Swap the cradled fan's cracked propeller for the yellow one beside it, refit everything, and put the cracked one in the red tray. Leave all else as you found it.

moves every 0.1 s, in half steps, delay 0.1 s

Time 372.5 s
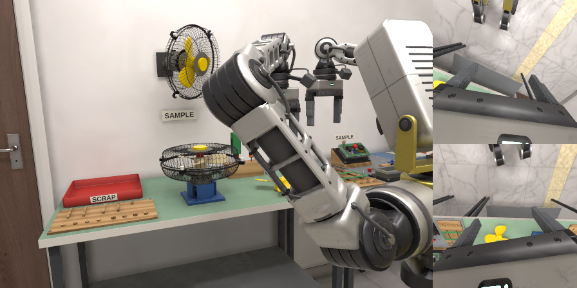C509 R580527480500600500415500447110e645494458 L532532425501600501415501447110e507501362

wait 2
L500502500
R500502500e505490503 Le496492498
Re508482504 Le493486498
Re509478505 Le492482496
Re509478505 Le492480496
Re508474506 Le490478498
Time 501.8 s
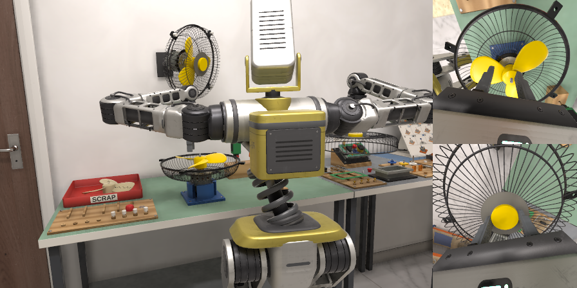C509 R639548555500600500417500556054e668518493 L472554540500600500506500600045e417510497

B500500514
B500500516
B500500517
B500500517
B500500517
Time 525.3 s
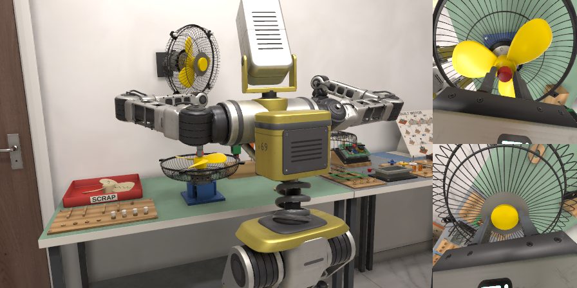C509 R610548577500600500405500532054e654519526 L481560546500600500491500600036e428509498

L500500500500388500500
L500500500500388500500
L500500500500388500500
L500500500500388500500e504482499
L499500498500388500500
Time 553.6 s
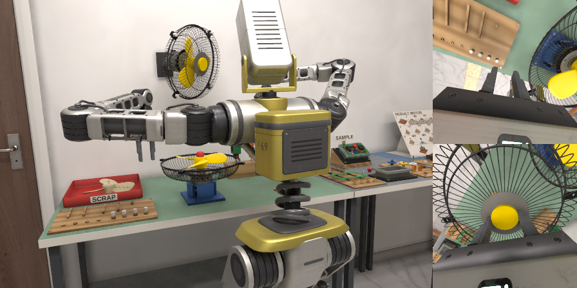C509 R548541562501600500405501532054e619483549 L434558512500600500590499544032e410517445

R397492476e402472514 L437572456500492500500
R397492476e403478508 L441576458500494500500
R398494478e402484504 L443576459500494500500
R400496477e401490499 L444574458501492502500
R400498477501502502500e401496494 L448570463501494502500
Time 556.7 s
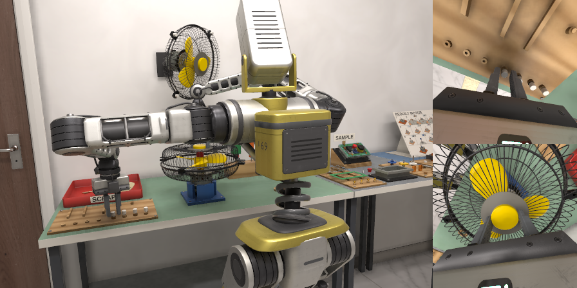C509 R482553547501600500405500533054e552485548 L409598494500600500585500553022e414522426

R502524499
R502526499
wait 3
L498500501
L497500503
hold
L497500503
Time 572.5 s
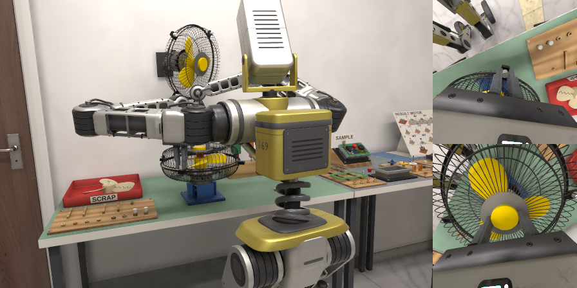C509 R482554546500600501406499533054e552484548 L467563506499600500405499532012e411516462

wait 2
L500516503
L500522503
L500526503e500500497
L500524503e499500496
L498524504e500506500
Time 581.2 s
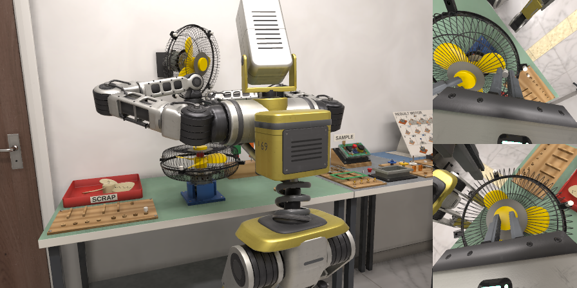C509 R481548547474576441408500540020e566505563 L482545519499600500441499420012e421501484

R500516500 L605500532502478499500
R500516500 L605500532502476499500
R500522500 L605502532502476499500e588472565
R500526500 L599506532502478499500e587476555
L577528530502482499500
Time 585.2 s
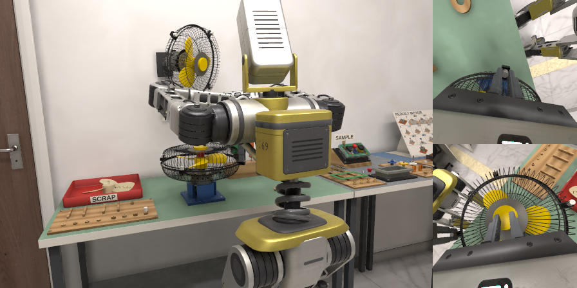C509 R482550546473576440408499540020e567506563 L522564532500600501468501405012e452501515

L496524501
R494528502 L494522499
L494514499
L494506499
L496496501
L497490500
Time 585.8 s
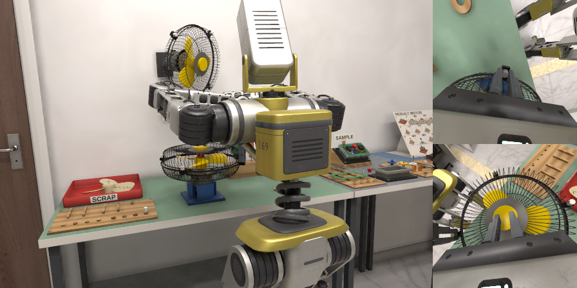C509 R482550546473575440408499540020e567506563 L522564532501600501468501405012e452501515

hold
L500492500
hold
hold
L501494502500500500514
hold
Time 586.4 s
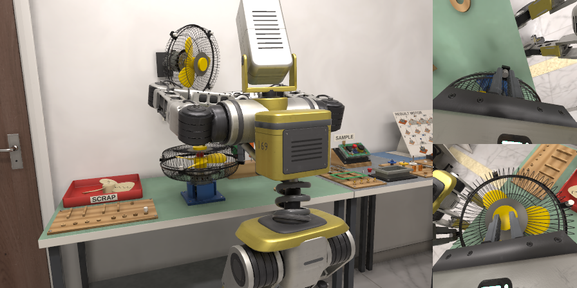C509 R481550547473575440409499541020e566506563 L521564532500600500468500405012e452500514

hold
hold
R502524499 L498498501
R502512499 L500480500
R502498499 L503458500
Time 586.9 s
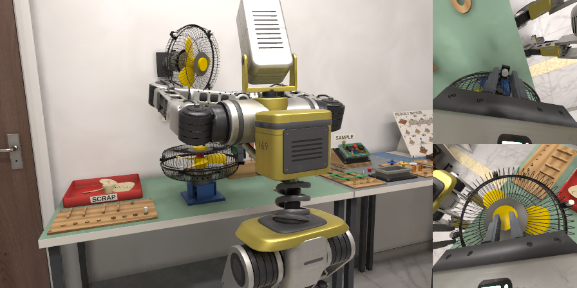C509 R481550547473575440409499541020e566506563 L521562532500600500468500405026e452500514

R507482499507494499500 L502438499e503464487
R514468501513488503500 L495430494500502500500
R524468504519482507500 L457450483500510500500
R529480504523478509500 L419478474500518500500
R532486504526476509500 L396496469498522501500
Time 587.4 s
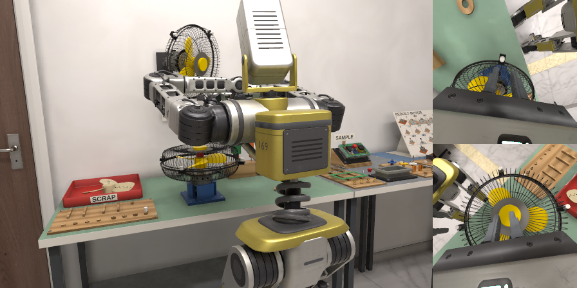C509 R485544547476581446405493531020e568501562 L516548530500600500463500407026e449493510

R531488503526474509500 L394500466498524501500
R528490503526474509500 L394502466500524500500
R524492501526474509500 L392502467500524500500
R520496502526474509500 L392502467498522501500
R517496502525474511500e519478495 L395500468498522501500e439526402
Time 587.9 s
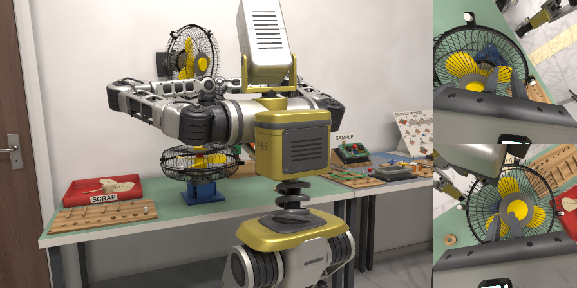C509 R493541548479591464402478502020e577494562 L484548520500600501443501418026e422501486

R516498500523474509500 L395502468498524501500e447530399
R516498500525476508500 L394502466498524501500e456530394
R514500501526476509500 L394506466498524501500
R511500501526474509500 L395512468500524500500
R510500499526474509500 L405536470500524500500
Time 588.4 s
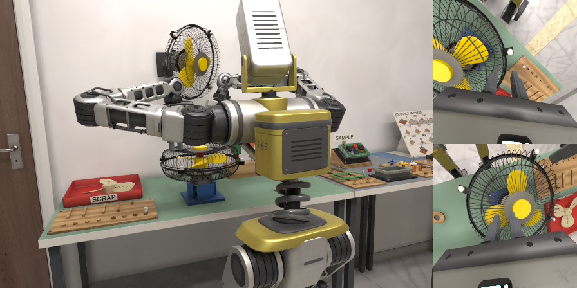C509 R497541548477596481408473473020e582490560 L457549511501600500426500432026e411510458

R510500499526474509500 L414560472498524501503
R510500499526474509500 L431580474500524503500
R508500501525476511500 L445590478501524502500
R508500501525476511500 L452596480501522502500
R508500501526474509500 L456598482500520500500
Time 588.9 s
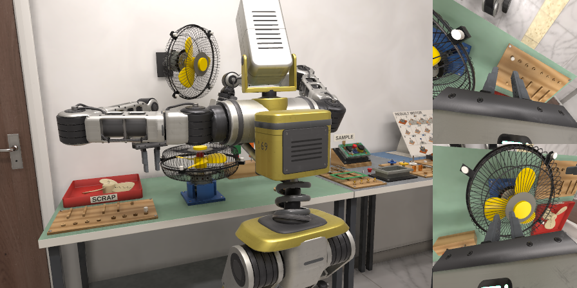C509 R499541548471596497418474449020e586488560 L440567505500600500415500448029e411518441

R507500499526474509500 L469598487500514500500
R507498499526476509500 L482592491
R509498498523476509500e523490494 L495574497501502502500
R509498498523474509500 L499552498
R507498499526474509500 L500526500
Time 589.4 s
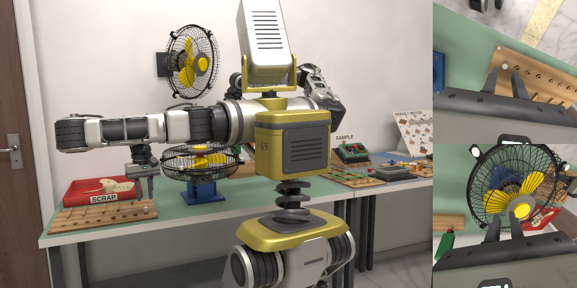C509 R501540547462592511435482426020e592486559 L434590502500600500410500455029e412523435

R507498499526474509500 L500508500500500500500
R509498498526476509500
R509498498525476511500
R506498498519480507500
R503500497514486504500
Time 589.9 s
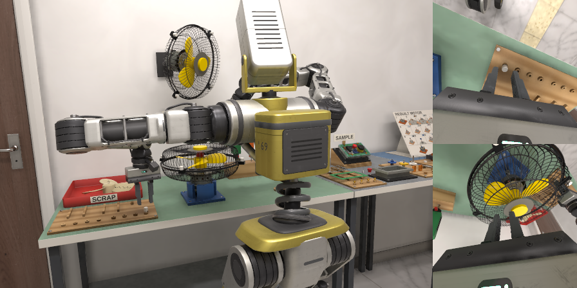C509 R504540547449583522456497410020e599487558 L434592502500600500410500455029e412524436

R502500499507492502500
hold
hold
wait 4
L502502499
hold
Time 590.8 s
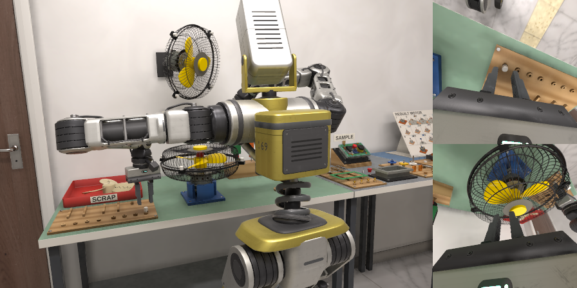C509 R504540547448582523460500408020e600487558 L434592502500600500411500455029e412524436

hold
hold
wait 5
L500512500500500500497
L500524500500500500493
L498530501
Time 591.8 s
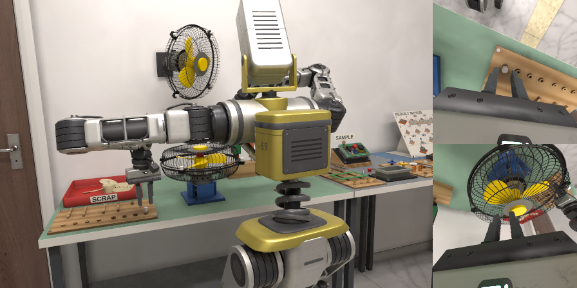C509 R504540547448582523460500408020e600487558 L434594502500600500411500455022e412524436

L500528500
L500516500
L500506500
hold
L500500500500500500478
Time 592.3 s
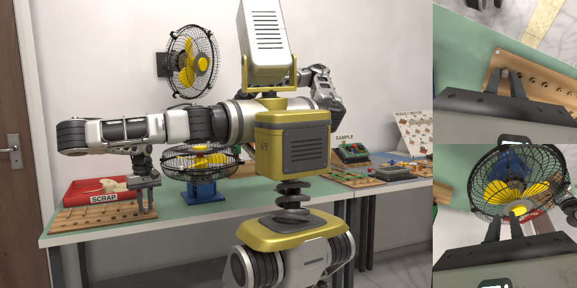C509 R504540547448582523460500409020e600487558 L434598502500600500411500455022e411525437

hold
hold
hold
L500496500
L500484500
L500468500
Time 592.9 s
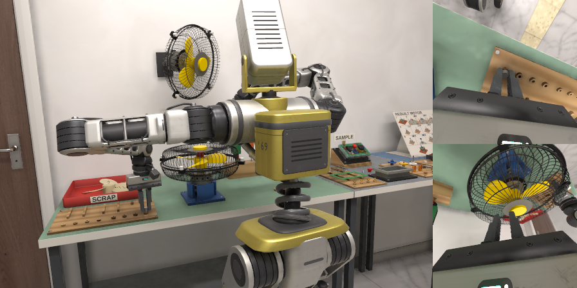C509 R504540547448582523460500409020e600487558 L434598502500600500411500455012e411525437

L500444500
L501424502
L508408509500504500500
Re500500500 L515402518500508500500e495478522
L524402529498514501500
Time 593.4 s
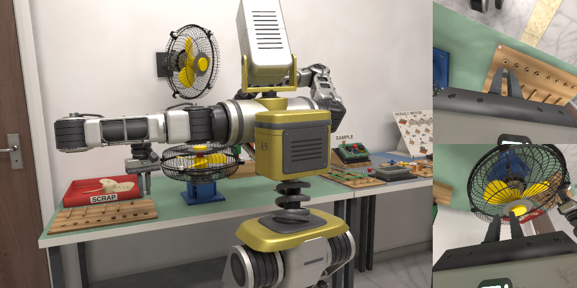C509 R504540547448582523460500409020e600487558 L435582503500600501410500456012e412522435

L531404537497516500500
L535408539499518498500
L536410543500518500500
L542418551500520500500
L549430558500520500500
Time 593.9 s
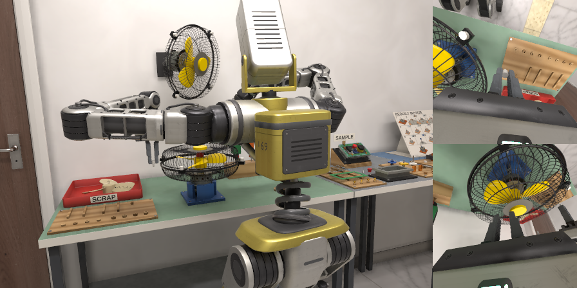C509 R504540547448582523460500409020e600487558 L443556512500600500405500470012e410515450

L556452568500520500500
L564472577500520500500e525468599
L566490583500520500500
L566498583502520499500
L566502583502520499500
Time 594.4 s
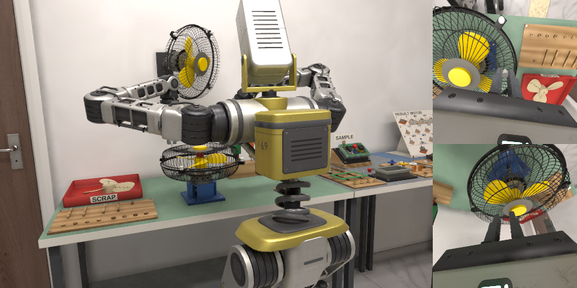C509 R504540547448582523460500409020e600487558 L460545533499600499400499490012e418506481

L566500586502520499500
R500500500501500502500 L566500586501520502500
L566500583501520502500e567486577
L566502583503520500500
L565500584502520499500
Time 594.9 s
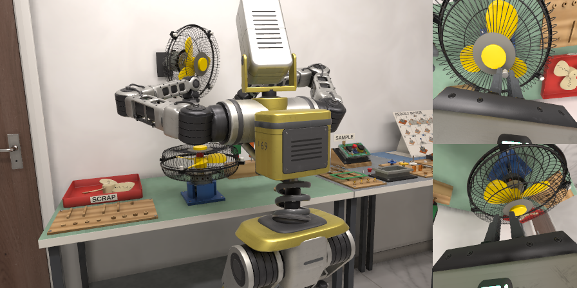C509 R504540547447582523460500409020e600487558 L476545553499600499400499507012e431504500

L565500584502518499500
R497502500 L566500586503518500500
R484506500 L566500586503520500500
R469512500 L559506581501520502500
R443518498e436494504 L529528567503514500500
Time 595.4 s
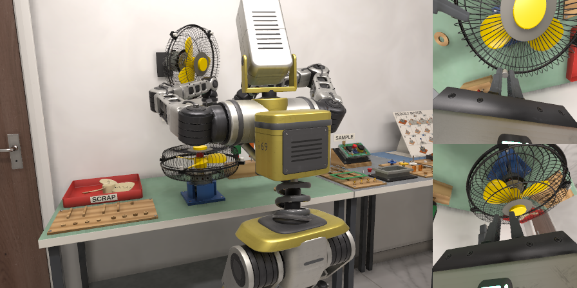C509 R502540547447582523460500409020e599487558 L494545576500600499403500525012e456504517

R424524496 L501550548503508500500
R418530495 L485554528502504499500
R431532498 L489546512
R460530499 L494524502
R484530500 L497508500
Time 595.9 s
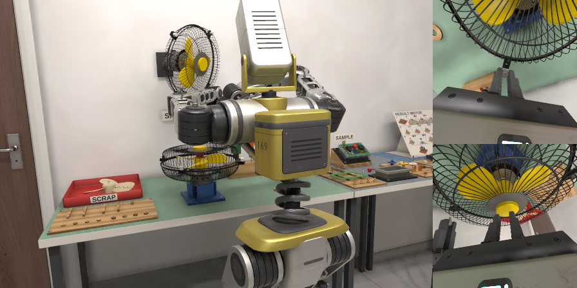C509 R485547546448582523460500409020e579488559 L496555587500600500405500532012e467510522

R498528501
R502526499
hold
hold
hold
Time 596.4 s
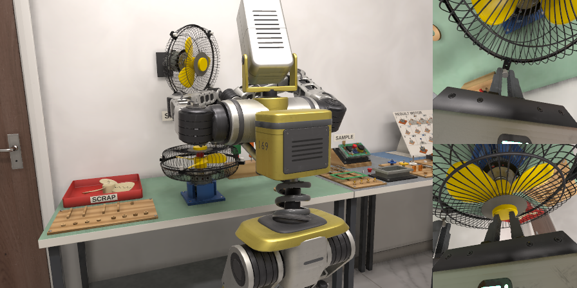C509 R483550546446580524459500409020e577490560 L496556587500600500405500532012e466510522

hold
L497500503
L495500504
R500528500
hold
L498502501
hold
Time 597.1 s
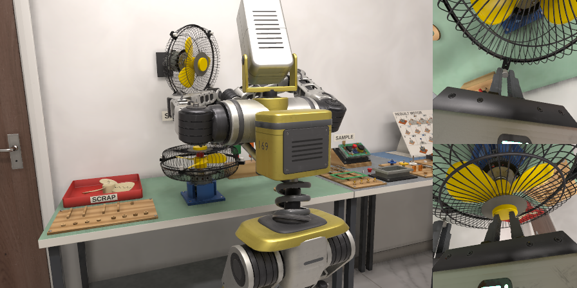C509 R483550546446580524460500409020e577490560 L496556587500600500405500532012e466510522

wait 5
L496506501
L493512501
L494516502
L497516503
L498516501e497502500
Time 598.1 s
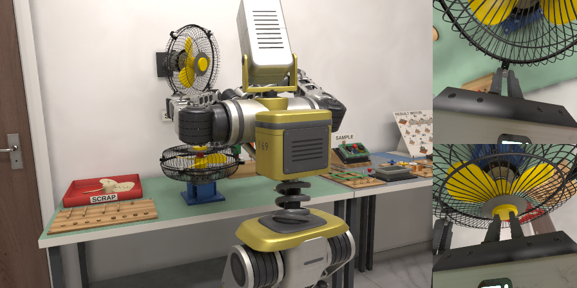C509 R483550546446580524459500409020e577490560 L495558587500600500405500532012e465511522

L498516501e497502500
L498516501e498502501
L498518501
L497518503
L497522503
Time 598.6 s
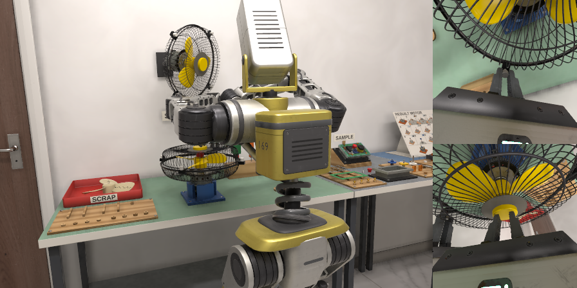C509 R483550546446580524460500409020e577490560 L496562587500600500405500532012e465512522

L498518501
hold
hold
L498522501
L498528501
L497534500
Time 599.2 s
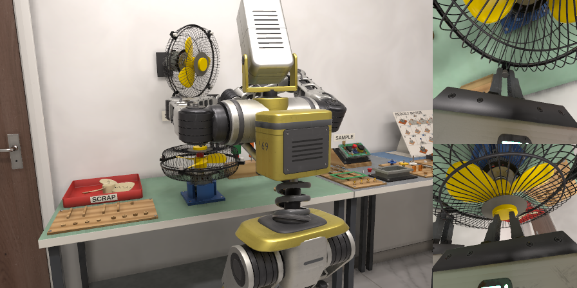C509 R483550546446580525459500409020e577490560 L495563587500600501405500532012e464513522

R500528497 L497536500
L497530500
hold
L497520497
L497510497
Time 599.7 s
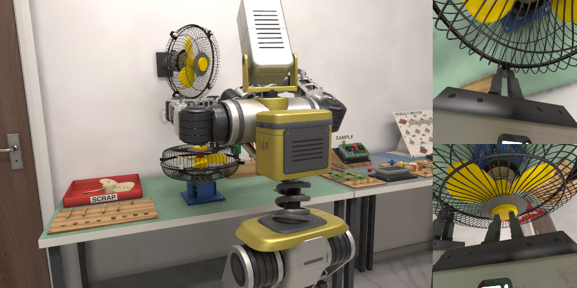C509 R483550547445580525459500409019e578490560 L496564587500600502405499532012e464514522

L496500498
L497492500
hold
L500492500
hold
hold
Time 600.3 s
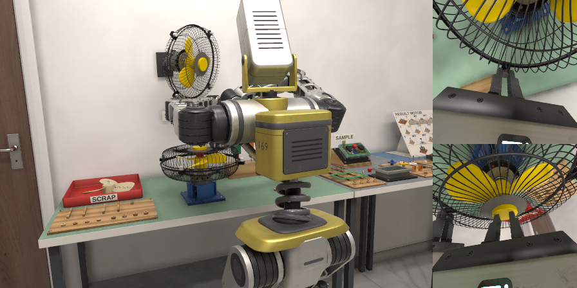C509 R483550546446580524460500408019e577490560 L495564587500600500405500532012e464514522

L500494500500500500514
hold
hold
hold
R503518500 L501492502
R500502500 L507472499
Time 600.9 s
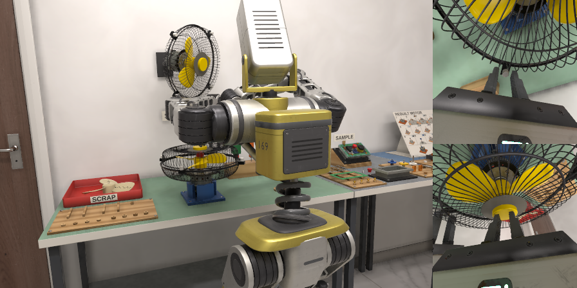C509 R483550546446580524460500409019e577490560 L495563587500600501405499532026e464513522

R516484500 L515450496
R543464501 L521432491
R572456502499500498503e577476493 L507436474e485462489
R592462504 L474462444e430472472
R602476506498500494519 L442486421
